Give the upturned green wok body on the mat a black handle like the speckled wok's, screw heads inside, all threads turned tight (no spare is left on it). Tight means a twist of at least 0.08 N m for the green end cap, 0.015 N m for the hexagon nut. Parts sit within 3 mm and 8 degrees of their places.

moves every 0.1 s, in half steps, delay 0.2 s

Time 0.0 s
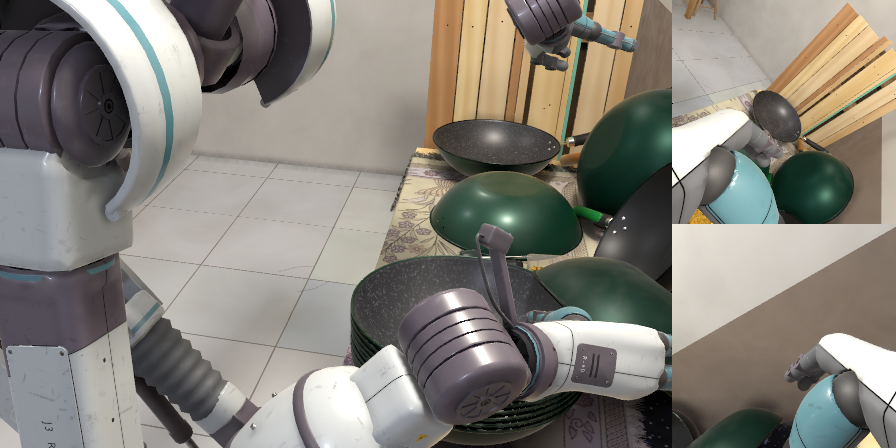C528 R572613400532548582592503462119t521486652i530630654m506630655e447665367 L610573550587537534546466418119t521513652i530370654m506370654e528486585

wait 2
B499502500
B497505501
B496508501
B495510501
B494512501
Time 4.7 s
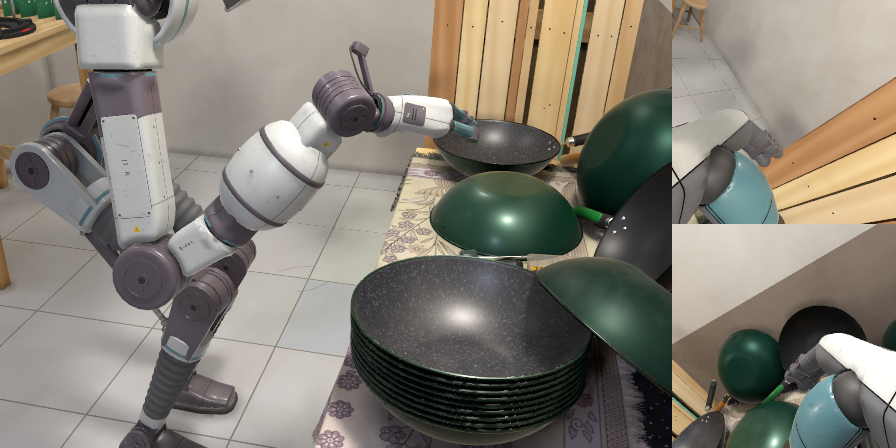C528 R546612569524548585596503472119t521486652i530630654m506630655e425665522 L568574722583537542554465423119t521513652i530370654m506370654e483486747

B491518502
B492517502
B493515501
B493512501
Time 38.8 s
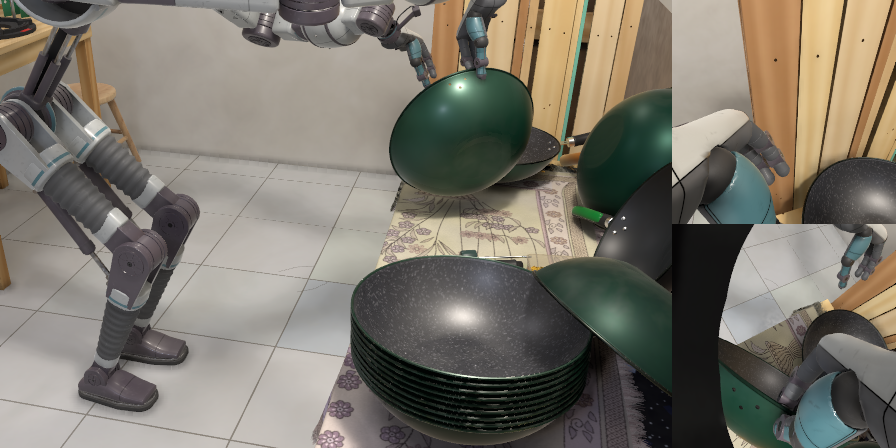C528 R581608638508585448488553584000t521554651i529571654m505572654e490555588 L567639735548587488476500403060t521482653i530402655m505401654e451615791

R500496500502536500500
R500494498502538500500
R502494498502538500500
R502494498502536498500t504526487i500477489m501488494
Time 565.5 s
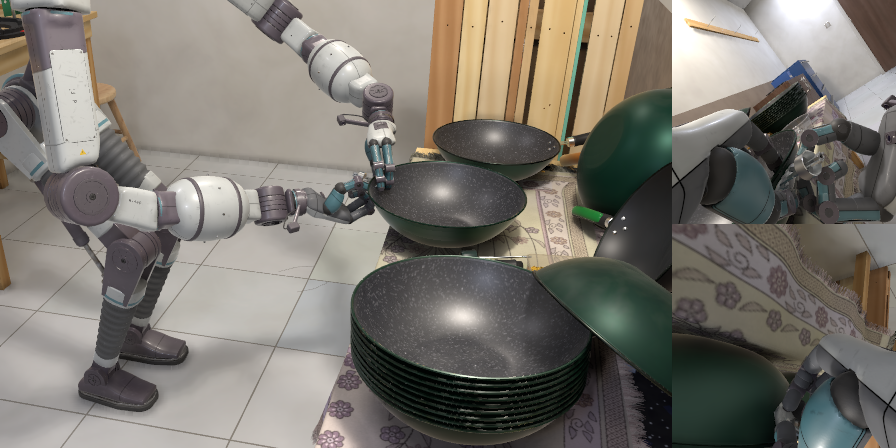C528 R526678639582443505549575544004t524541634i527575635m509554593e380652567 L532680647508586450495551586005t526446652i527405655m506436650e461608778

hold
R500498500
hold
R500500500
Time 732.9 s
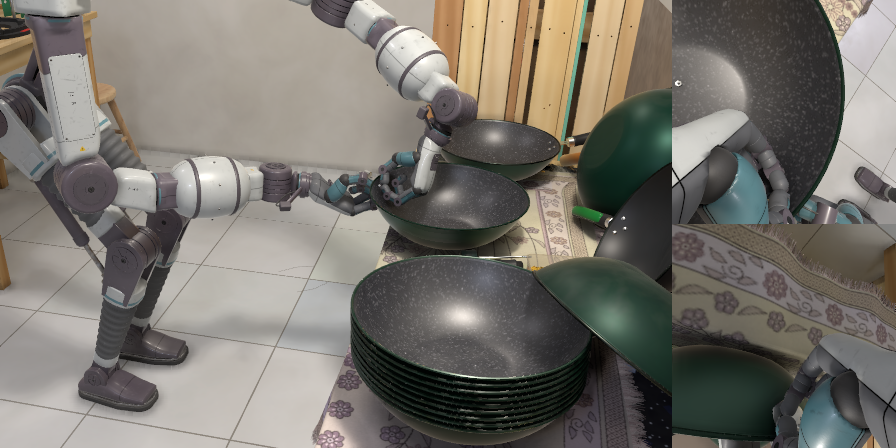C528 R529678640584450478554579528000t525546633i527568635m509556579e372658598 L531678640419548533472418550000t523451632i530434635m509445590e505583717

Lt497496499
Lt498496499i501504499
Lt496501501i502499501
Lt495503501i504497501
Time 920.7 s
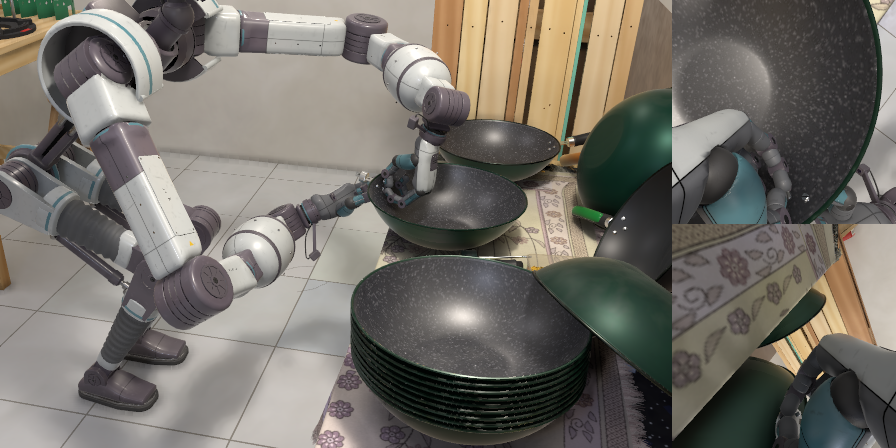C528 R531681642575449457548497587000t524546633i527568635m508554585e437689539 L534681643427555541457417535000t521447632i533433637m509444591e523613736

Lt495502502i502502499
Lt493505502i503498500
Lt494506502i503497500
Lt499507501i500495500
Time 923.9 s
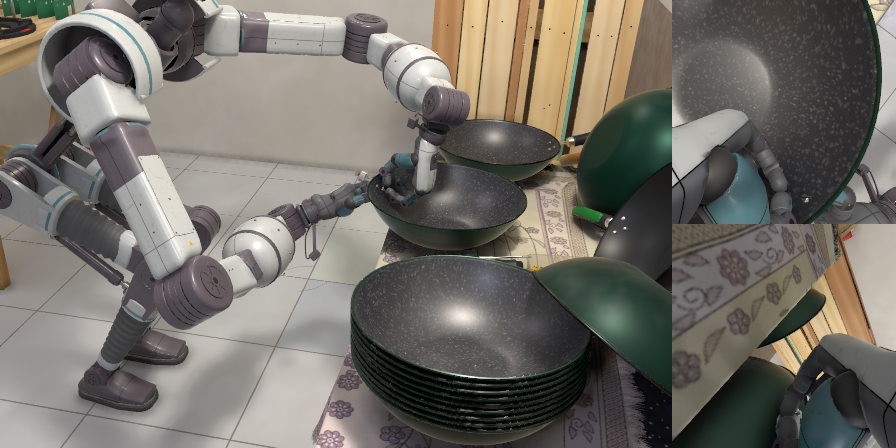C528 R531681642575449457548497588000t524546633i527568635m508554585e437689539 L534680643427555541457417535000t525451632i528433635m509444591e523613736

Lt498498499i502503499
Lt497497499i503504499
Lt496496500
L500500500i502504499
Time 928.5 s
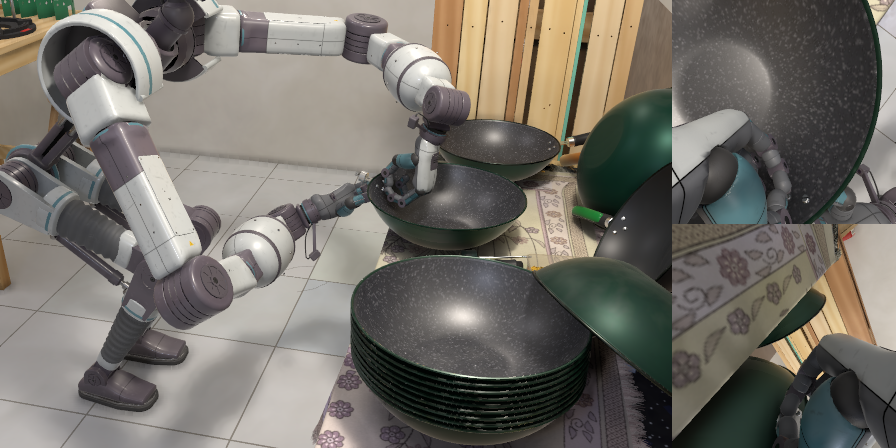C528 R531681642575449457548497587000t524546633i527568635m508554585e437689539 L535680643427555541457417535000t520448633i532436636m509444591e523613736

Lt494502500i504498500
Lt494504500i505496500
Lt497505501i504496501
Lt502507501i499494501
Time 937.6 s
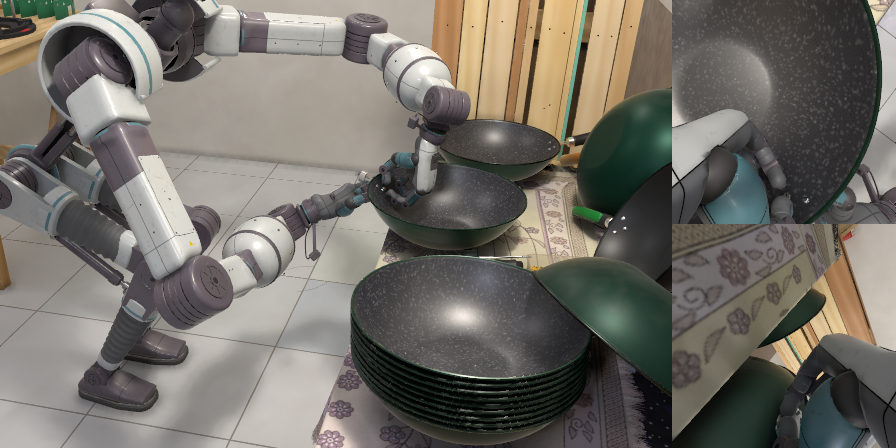C528 R531681642575449457548497587000t524546633i527568635m508554585e437689539 L535680643427555541457417535002t524458633i527426635m509445593e523613736

Rt501504498i501496498m500501497
R498502500m500501497
R498500500m500500497
hold
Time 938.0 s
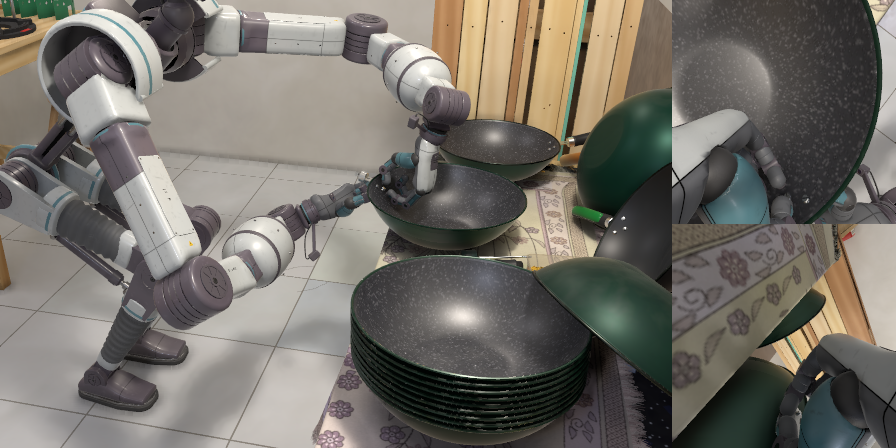C528 R531681642575449457548497587000t524546633i528568636m508556582e437689539 L535680643427555541457417535003t524458633i527426635m509445593e523613736

hold
L496502501
R502498500 L494502501
L494502501500498502500
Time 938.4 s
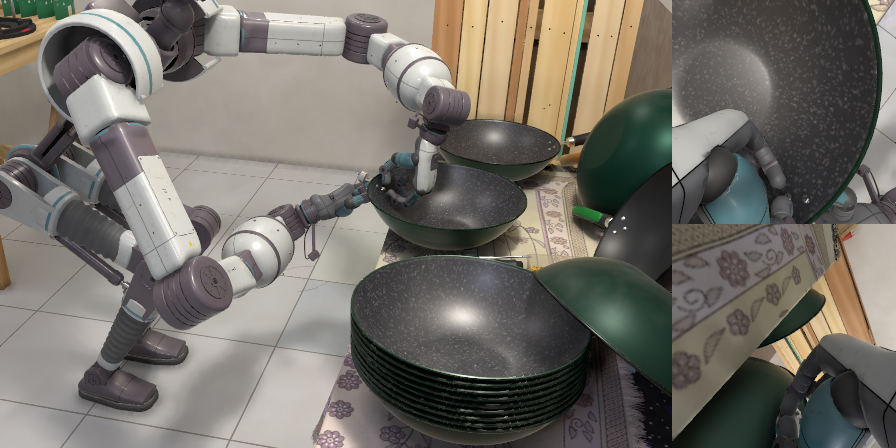C528 R531681642575449457548497587000t524546633i528568636m508555580e437689539 L534681643427555541457417535003t524458633i527426635m509445593e523613736

R504498497 L496502501
hold
Rm500501499
Ri501495497
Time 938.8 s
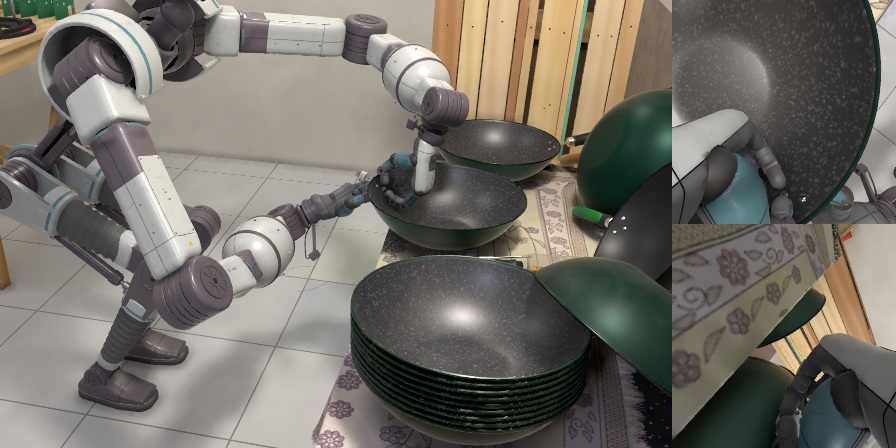C528 R531681642575449457548497588000t524546633i528568636m508555580e437689539 L533681643427554541457416534003t524458633i527426635m509445593e522613737

hold
R500500500
hold
hold
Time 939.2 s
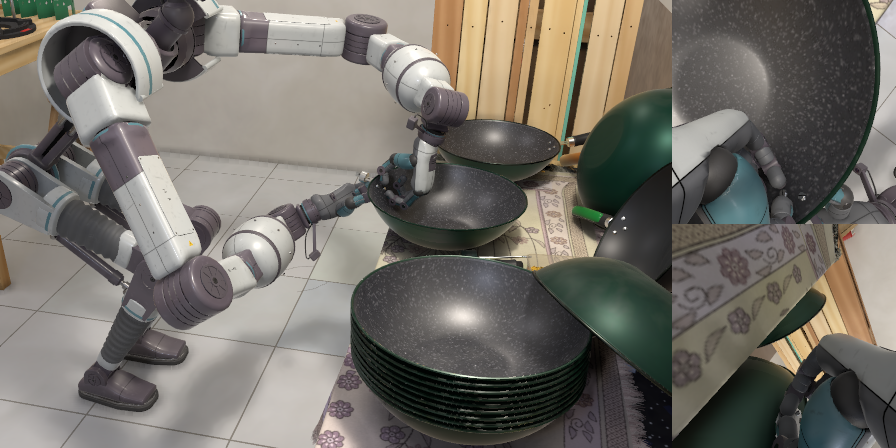C528 R531681642575449457548497587000t525546633i528568635m508556579e437689539 L533681643427554541457416534003t524458633i527426635m509445593e522613737

L502500500
hold
hold
hold
Lt500496500i500503500
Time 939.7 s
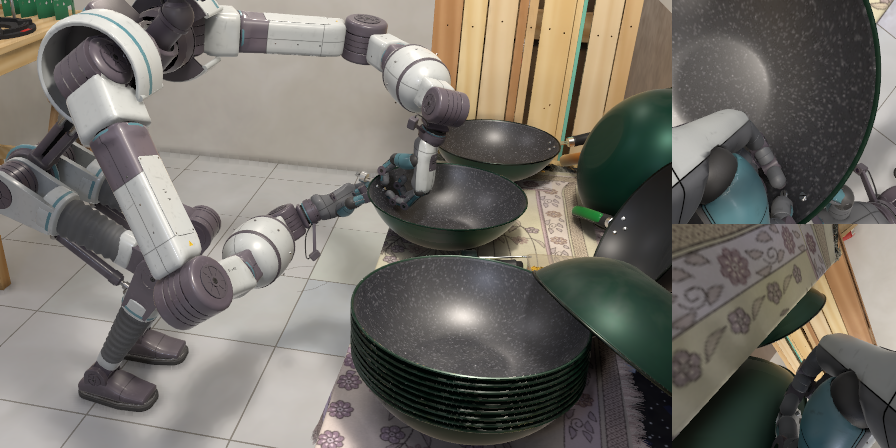C528 R531681642575449457548497587000t525546633i528568635m508556579e437689539 L534681643427554541457416534003t524458633i527426635m509445593e522613737

Lt500495500i501505500
hold
Lt500496500i501505500
Lt500497500i500502500
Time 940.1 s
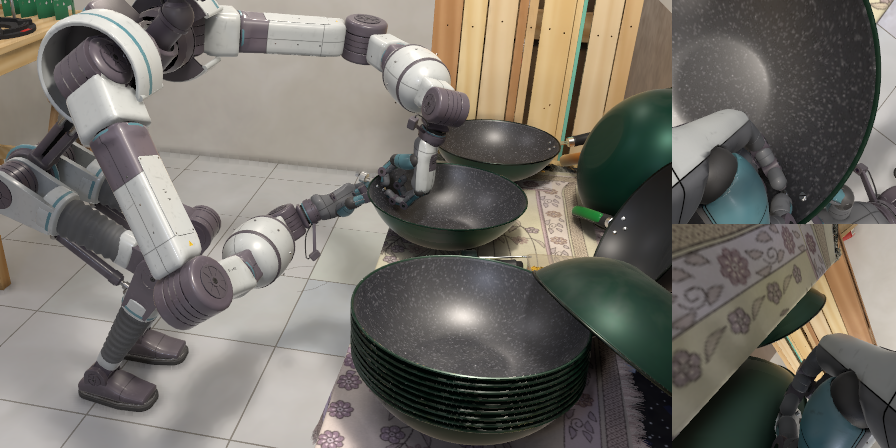C528 R531681642575449457548497587000t525546633i528568635m508556579e437689539 L534681643427554541457416534000t524454633i527430635m509445593e522613737

Lt500501500i500501500
Lt500499498i500502498m500501498
Lt501498498m500501496
Lt501497498i501504498
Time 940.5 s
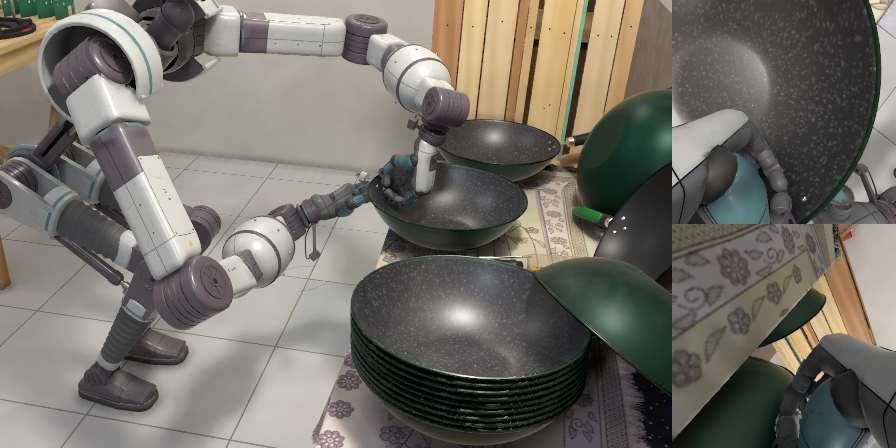C528 R531681642575449457548497587000t525546633i528568635m508556579e437689539 L534681643426554541457416534000t524454633i527431635m509445593e522613737

Lm500500496
Lm500500496
Lm500500496
Lm500500496
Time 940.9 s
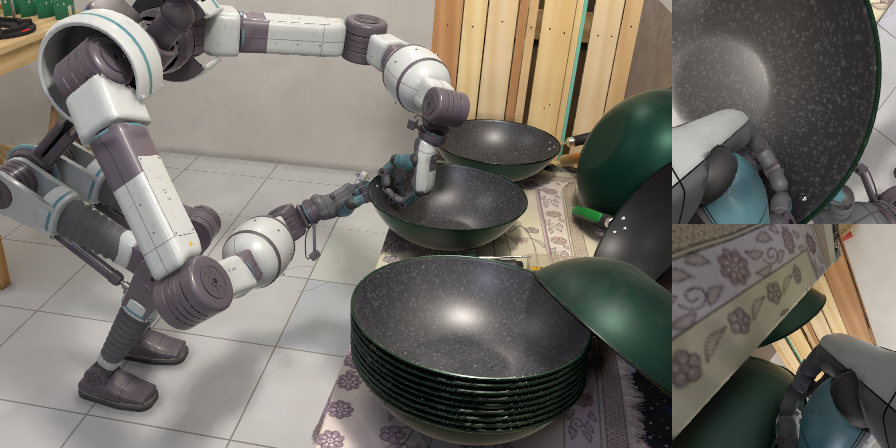C528 R531681642575449457548497587000t525546633i528568635m508556579e437689539 L534681643426554541457416534000t524454633i528432635m509446587e522613737

Lm500500496
hold
Lm500499497
hold
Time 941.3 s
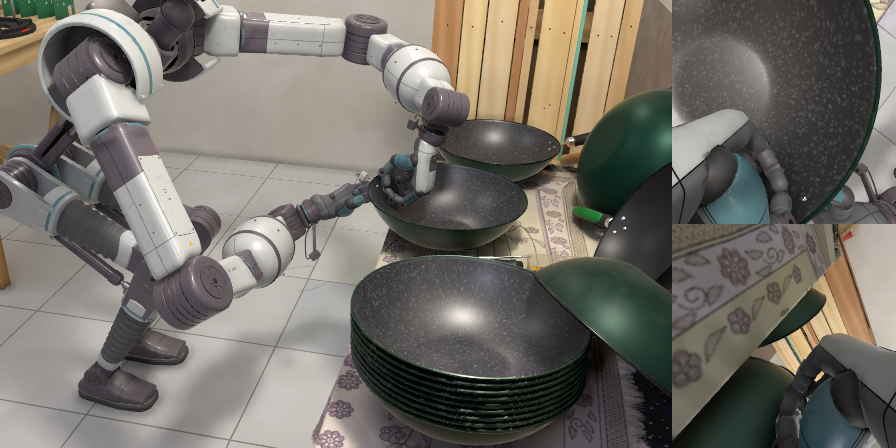C528 R531681642575449457548497587000t525546633i528568635m508556579e437689539 L534681643426554541457416534000t524454633i528432635m509446583e522613737

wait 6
Lt500499499i500501499m500500502
Lt500504500i501496500m500500503
Lt500505500i501495500m500500504
Li500496500m500500503
Lt501502500i498498500m500500503
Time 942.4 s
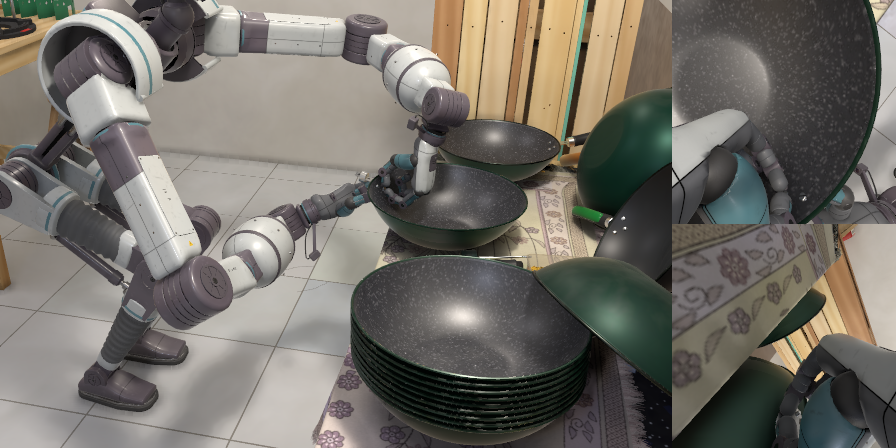C528 R531681642575449457548497587000t525546633i528568635m508556579e437689539 L534681643426554541457416534001t524458633i529428635m509445584e522613737

Lt502501500
Lt502499500i499500500m500500502
Lt501497500i500503500m500500502
Lt501493499i501506499
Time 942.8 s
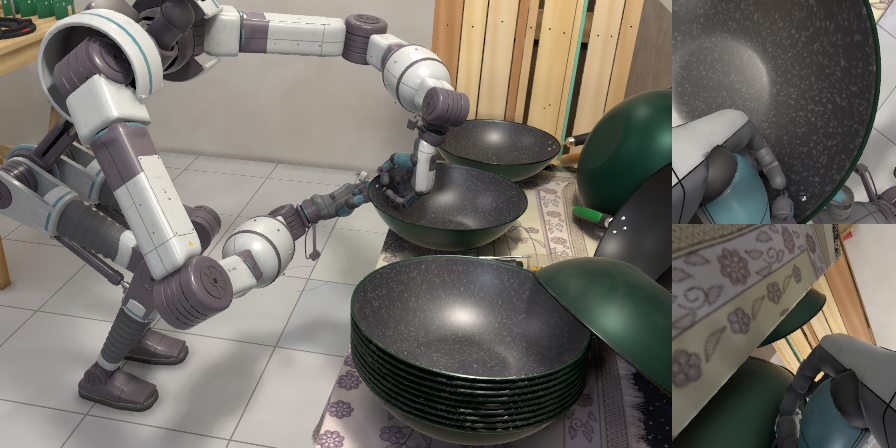C528 R531681642575449457548497587000t525546633i528568635m508556579e437689539 L534681643427554541457416534002t526459633i527427634m509445586e522613737

Lt500492499i501508499
Lm500500501
Lt499495499
Lt498495498i501505498
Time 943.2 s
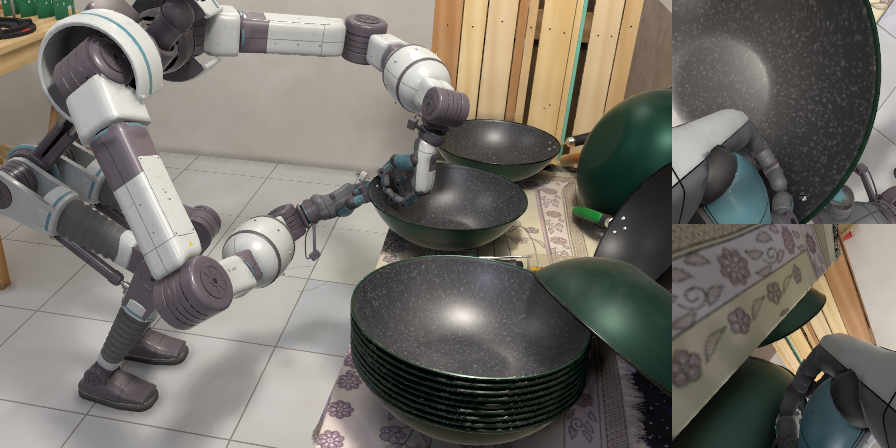C528 R531681642575449457548497588000t525546633i528568635m508556579e437689539 L534681643426554541457416534000t526454633i527432635m509445588e522613737

L498500500t497495498i502505498
Lt497494497i503506497m500500501
Lt497493498i504506498
Lt497493498i503506498
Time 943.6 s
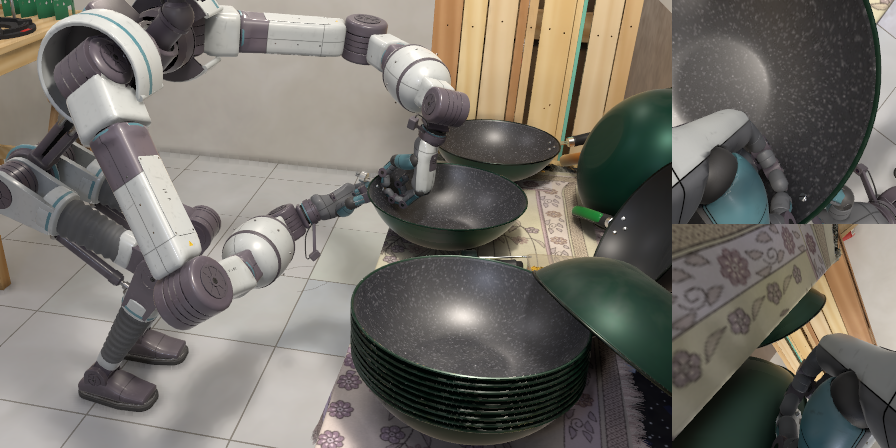C528 R531681642575449457548497587000t525546633i528568635m508556579e437689539 L534681643426554541457416534000t522454634i530432635m509445589e522613736

Lt498492498i502507498
Rt500505498i500496498m500500499 Lt499493497
Lt497498499i502501499
Lt496502499i504498499
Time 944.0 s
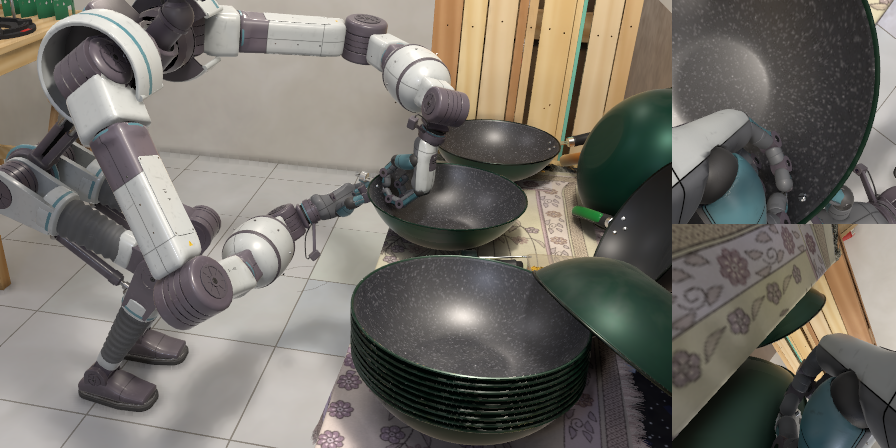C528 R531681642575449457548497588000t524546633i528568635m508556579e437689539 L534681643427554541457416534000t518450634i534435635m509445589e522613736

Lt496503500i504497500
Lt499505500i501495500
Lt504507500i495495500
Lt509507500i491495500
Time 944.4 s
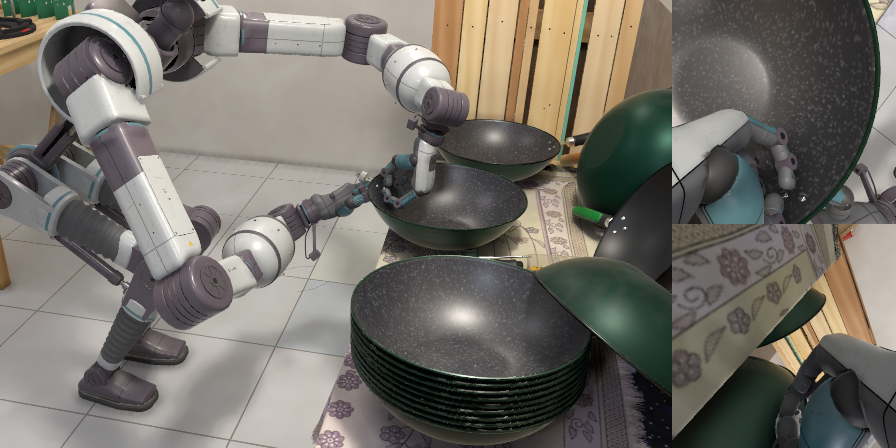C528 R531681642575449457548497587000t524546633i527568635m508556578e437689539 L534681643427554541457416534000t515452633i538432635m509445589e522613737

Lt510506500i491496500
Lt507501500i495500500
Lt503496499i498504499
Lt501492499i500508499
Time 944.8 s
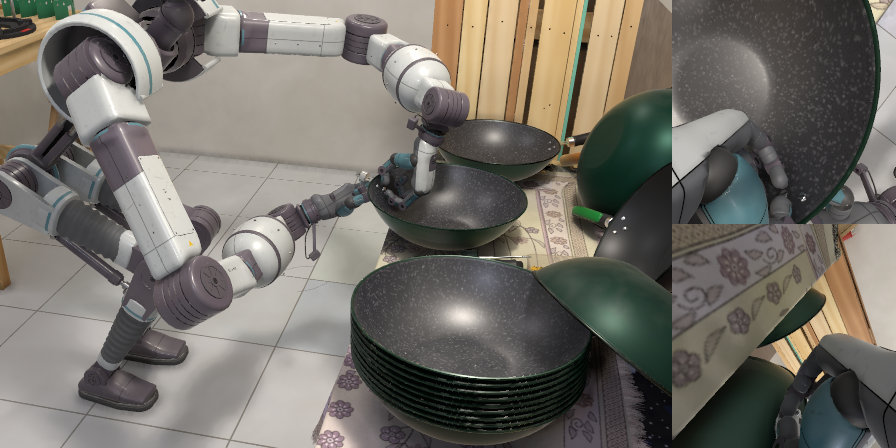C528 R531681642575449457548497587000t524546633i527568635m508556578e437689539 L533681643427554541457416534001t526458632i527428635m509445589e522613737

Lt500492499i501508499
hold
Lt498495499i501505498
Li502505497
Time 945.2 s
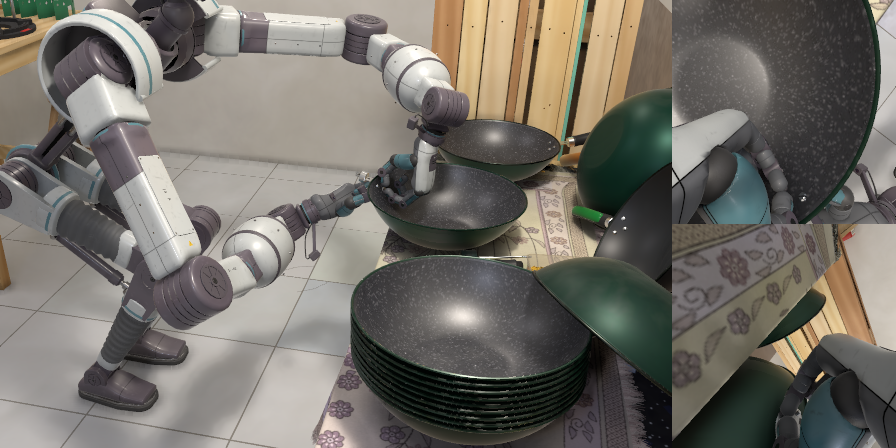C528 R531681642575449457548497587000t524546633i527568635m508556578e437689539 L534681643426554541457416534000t526454633i528432635m509445589e522613737

Lt497494498i503505497
Lt497494497i503506497
Lt497493498i502506498
Li502507498
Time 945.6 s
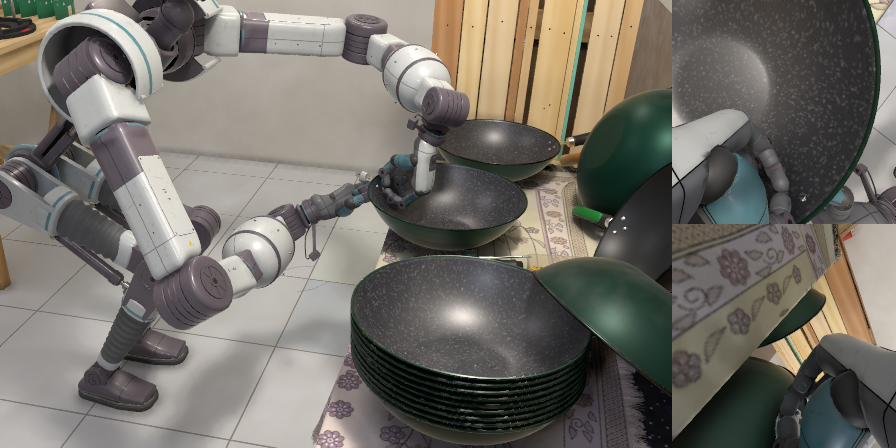C528 R531681642575449457548497587000t524546633i527568635m508556578e437689539 L534681643426554541457416534000t522453634i530432635m509445589e522613737

Lt498492498
Lt497497499i502503499
Lt496500499i503500498
Lt495502500i504498499
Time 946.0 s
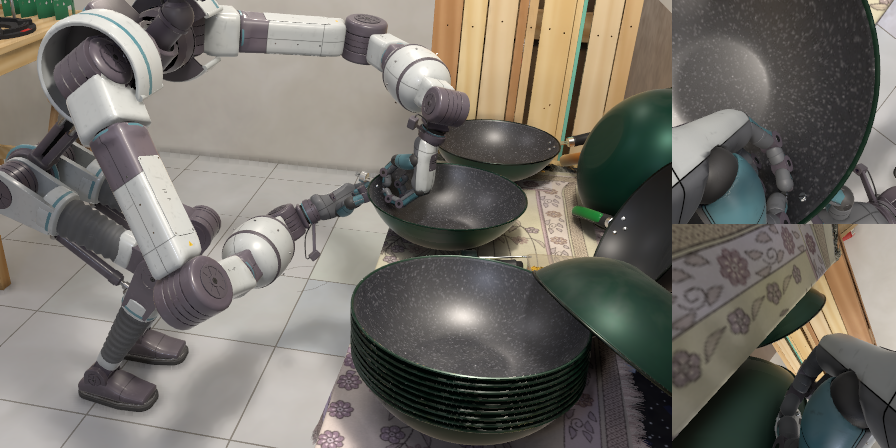C528 R531681642575449457548497588000t524546633i527568635m508556578e437689539 L534681643427554541457416534000t519451634i534434636m509445589e523613736

Lt496504500i502496500
Lt501506500i498495500
Lt506507500i492495500
Lt509507501i490496500
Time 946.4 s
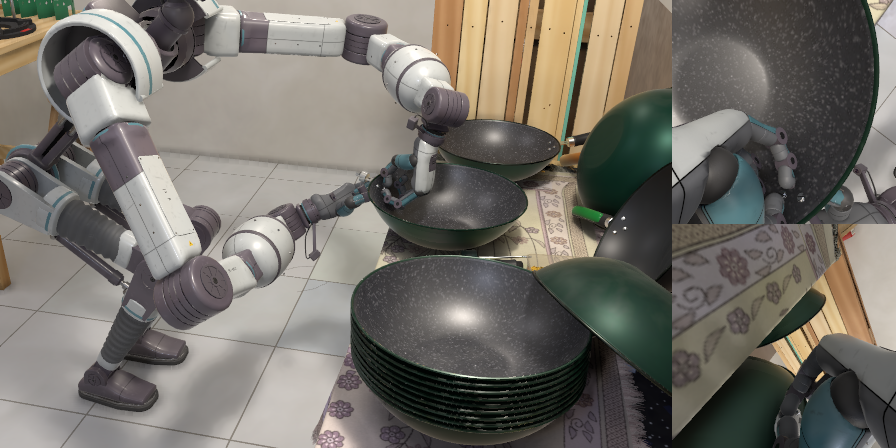C528 R531681642575449457548497588000t524546633i527569635m508556578e437689539 L533681643427554541457416534000t516452632i536431635m509445589e523613736

Lt507504501i493499500
Lt504498500i497503500
Lt502494499i500506499
Lt501492498i501507498
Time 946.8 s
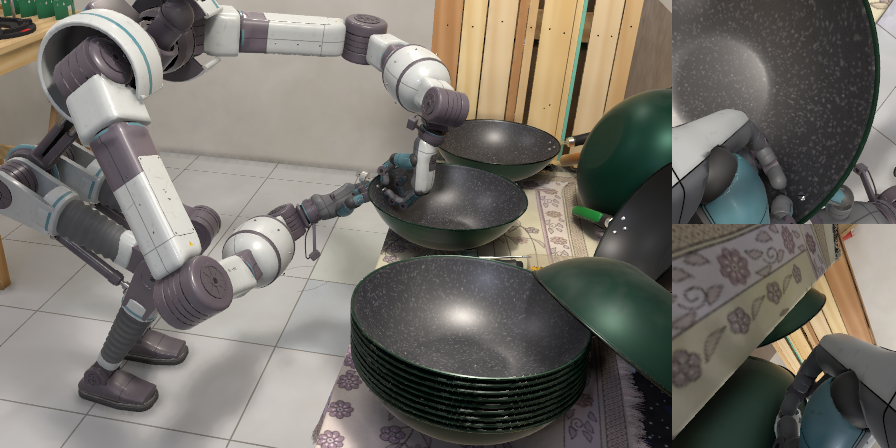C528 R531681642575449457548497587000t524546633i527568635m508556578e437689539 L533681643426554541457416534000t526456633i527429635m509445589e522613737

Lt500494499i501506498
Lt499495498
Lt498495498
Lt498495498i503505498
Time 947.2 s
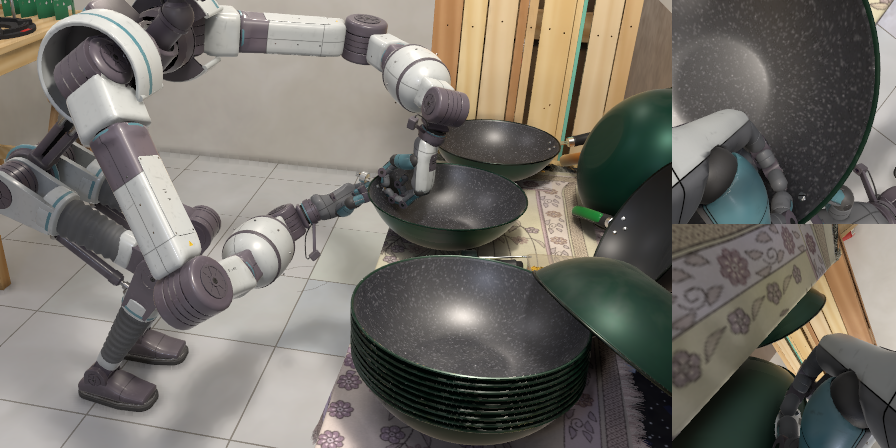C528 R531681642575449457548497587000t524546633i527568635m508556578e437689539 L534681643426554541457416534000t525453633i527431635m509445589e522613737

Lt497495499i503506498
Lt498494499i504506498
Lt498494499i502507498
Lt499493498
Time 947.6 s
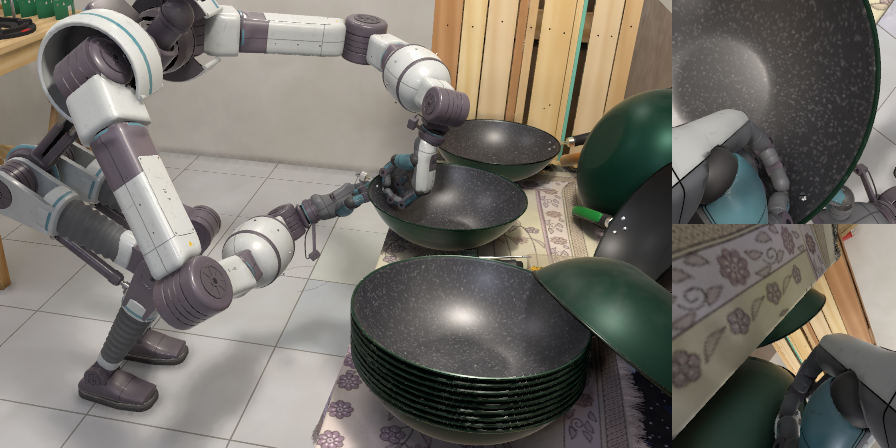C528 R531681642575449457548497587000t524546633i527568635m508556578e437689539 L534681643426554541457416534000t521452633i532432636m509445589e522613737

R502500500 Li500507497
Lt496499499i502502498
Lt494501499i504500498
Lt495502500i504498499
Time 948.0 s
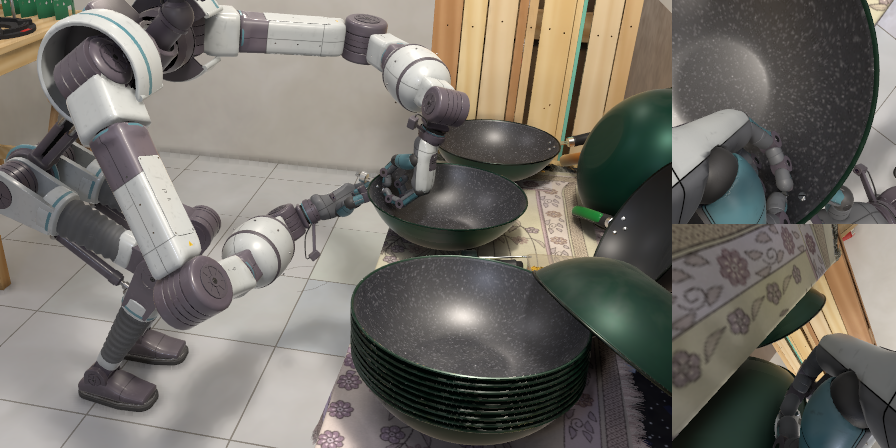C528 R531681642575449457548497587000t524546633i527568635m508556578e437689539 L533681642427554541457416534000t519451633i534434636m509445589e523613736

Lt499505501i500496500
Lt505507501i495494500
Lt508508501i490495500
Lt509506501
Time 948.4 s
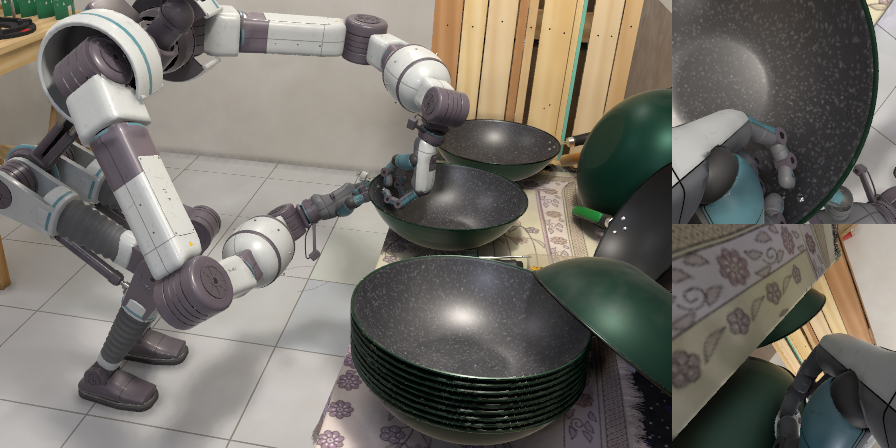C528 R531681642575449457548497588000t524546633i527568635m508556578e437689539 L534681642427554541457416534000t518452632i535430635m509445589e523613736

L500500500t505500500i495501500
Lt503495499i499505499
Lt501492498i501508498
Lt500493498i501507498
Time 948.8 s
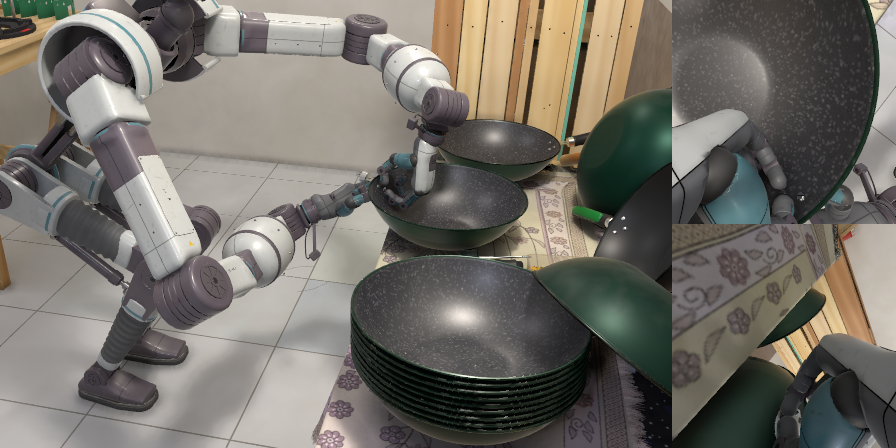C528 R531681642575449457548497587000t524546633i527568635m508556578e437689539 L533681643426554541457416534000t526456633i527429635m509445589e522613737

Lt499495499
Lt498495498
Lt498495498i502506498
Lt497494498i503506498
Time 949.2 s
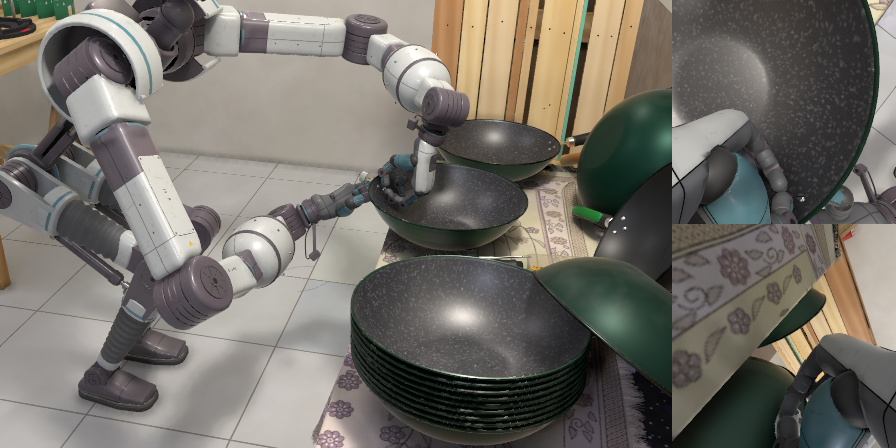C528 R531681642575449457548497587000t524546633i527568635m508556578e437689539 L534681642426554541457416534000t525454633i527431635m509445589e523613736

Lt497494498i504506498
Lt497493498i503506498
Lt498493498i502506498
Lt499493498i501506497
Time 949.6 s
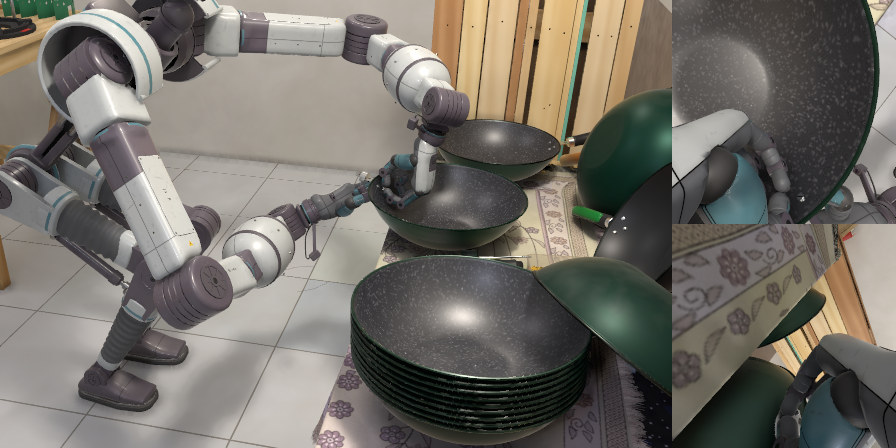C528 R531681642575449457548497587000t524546633i527568635m508556578e437689539 L534681643426554541457416534000t521452633i532433635m509445589e523613736

Lt497498500i502501499
Lt495501500i503498500
Lt495503500i504496500
Lt497505500i501495500
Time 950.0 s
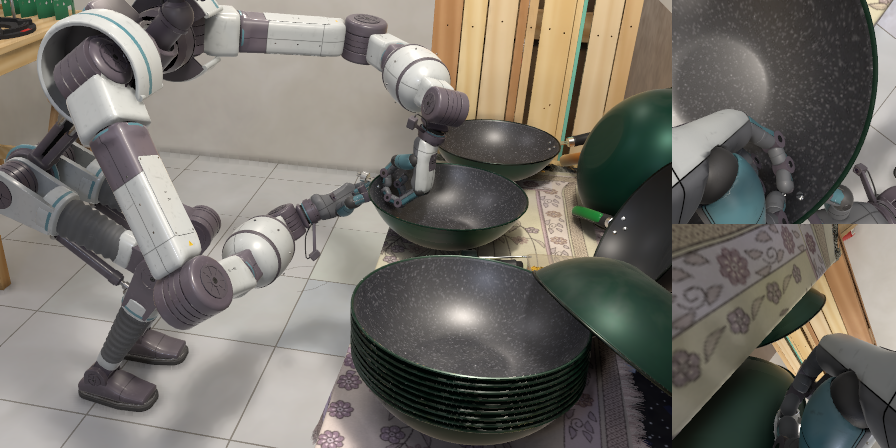C528 R531681642575449457548497588000t524546633i527568635m508556578e437689539 L533681643427554541457416534000t518450633i535435634m509445589e522613737

Lt502507500i497495500
Lt507508500i492495500
Lt509507501i491496500
Lt507502501i494499500
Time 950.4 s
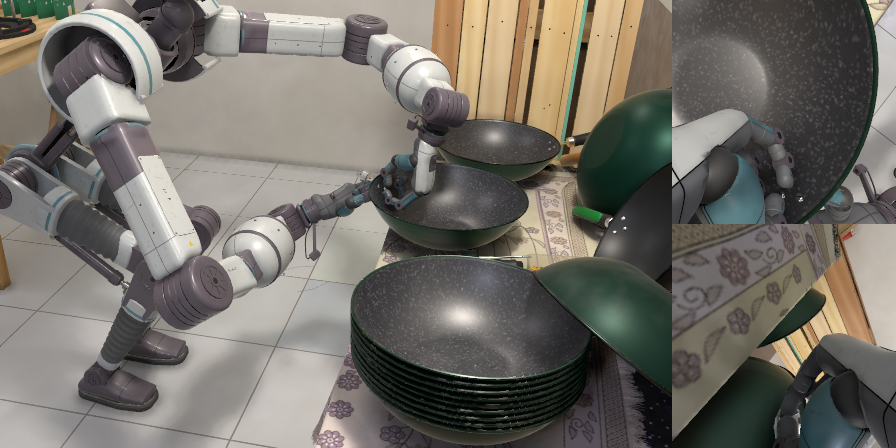C528 R531681642575449457548497587000t524547633i527569635m508556578e437689539 L534681643427554541457416534000t521457632i531428635m509445589e523613736

Lt504497500i498504500
Lt501493499i500507499
Lt501492498i501508498
Lt499494499
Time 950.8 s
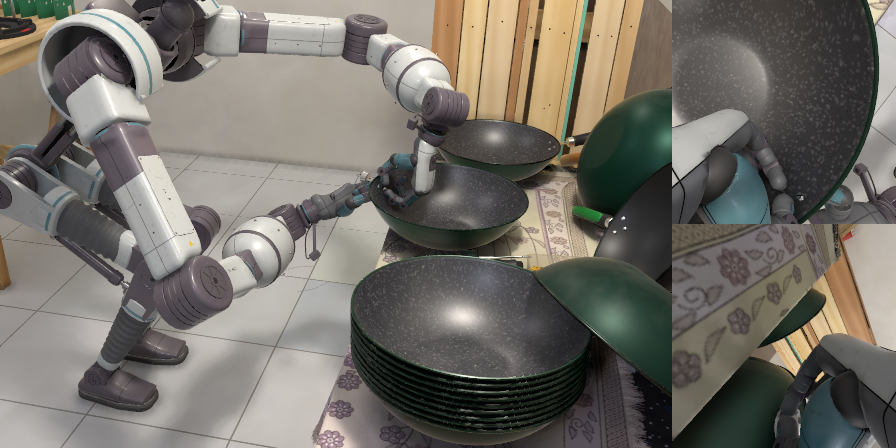C528 R531681642575449457548497587000t524547633i527568635m508556578e437689539 L534681643427554541457416534000t526455633i528430635m509445589e522613737

hold
Lt498495498i502506498
Lt498495498
Lt497494498i503506498
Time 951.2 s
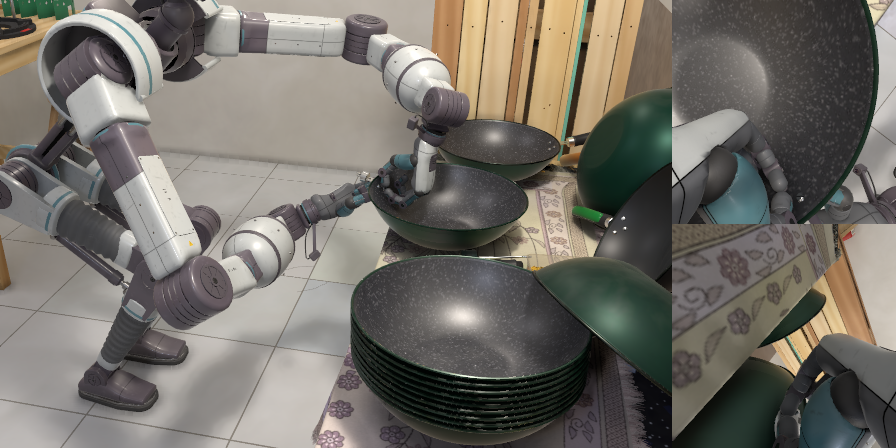C528 R531681642575449457548497587000t524547633i527569635m508556578e437689539 L534681642426554541457416534000t524454634i528431635m509445589e523613736

Lt497493498i503506498
Lt497493498i503506498
Lt498493498i501506498
Li500505498
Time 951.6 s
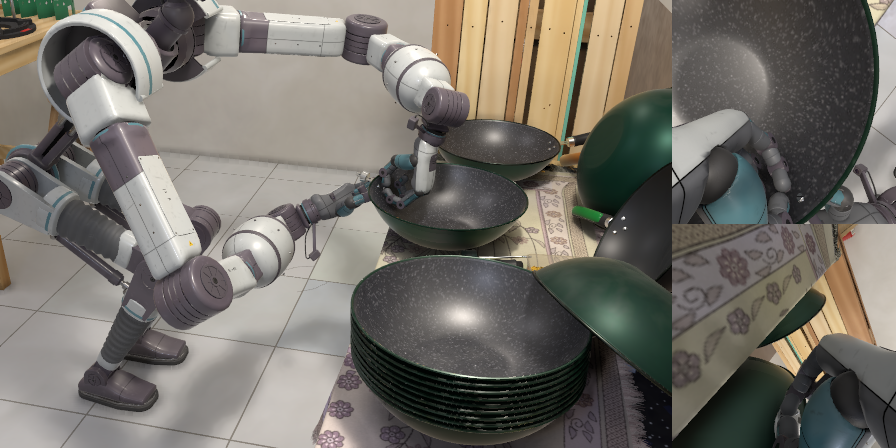C528 R531681642575449457548497588000t524547633i527568635m508556578e437689539 L533681643426554541457416534000t520452634i532434635m509445589e523613736

Lt496501499i503499500
Lt495503499i505496500
Lt495504500i504494501
Lt500506500i499494500
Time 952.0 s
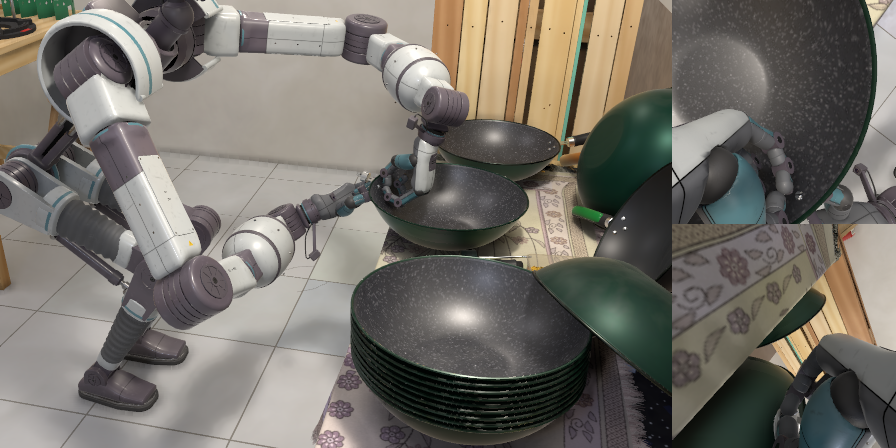C528 R531681642575449457548497588000t524547633i527569635m508556578e437689539 L533681643427554541457416534000t517450633i535435634m509445589e523613736

Lt505507501i494494500
Lt509507501i491495500
Li493498500
Lt505499500i496502500
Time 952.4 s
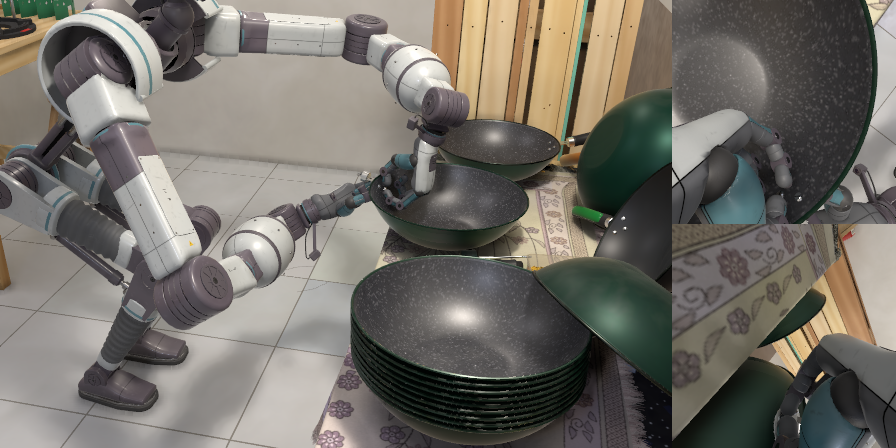C528 R531681642575449457548497588000t524547633i527568635m508556578e437689539 L534681643427554541457416534000t523457633i530427634m509445589e522613737

Lt502495499i499506499
Rt502505498i501496499 Lt501492499i500508499
Lt500494499
Lt499496499i501506498
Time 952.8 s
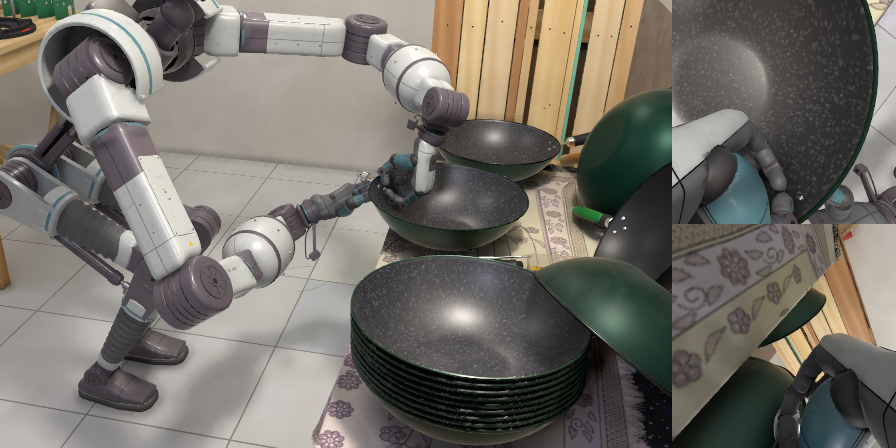C528 R531681642575449457548497587000t524547633i527568635m508556578e437689539 L534681643426554541457416534000t526454632i527430635m509445589e523613736

Lt498496498
Lt498495498i503506497
Lt497495498i503507497
Lt497494498i504507497
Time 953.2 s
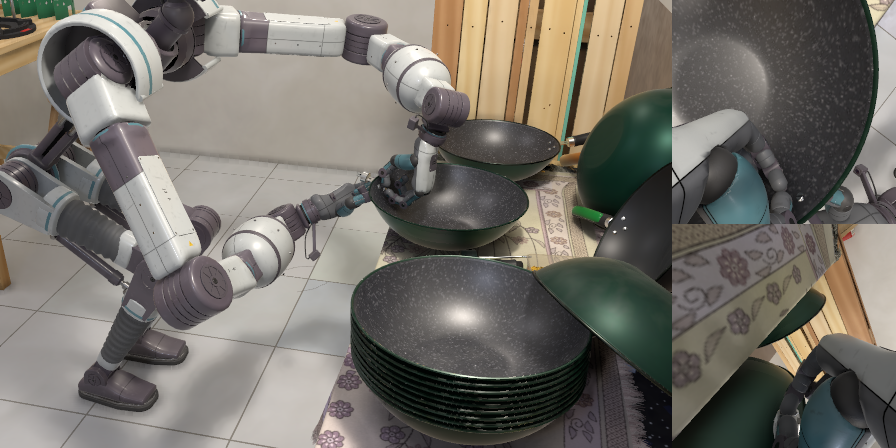C528 R531681642575449457548497588000t524547633i528569636m508556578e437689539 L534681642426554541457416534000t524453633i529431635m509445589e523613736

Lt497494499i502507498
Lt498493499i502507498
Lt498493499
Lt496499500i502501499
